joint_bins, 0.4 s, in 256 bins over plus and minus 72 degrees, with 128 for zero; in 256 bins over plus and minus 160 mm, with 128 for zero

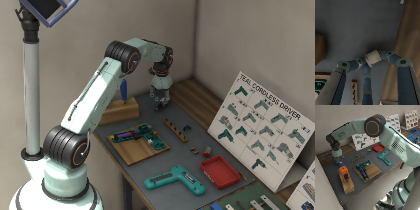R joints -30 47 66 -4 58 58, 531 319 40, 0 1 -100, 90 -44 0, 29, tips 0 -12 147, 37 21 149, -11 6 147. Torso joints 256. Base. Camera -339 -1124 1263, 41 69 -59, 86 -51 0

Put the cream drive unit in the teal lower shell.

132 108 157 127 119 102 26 128 129 127 128 128 128 132 129 127 128 128 128 128
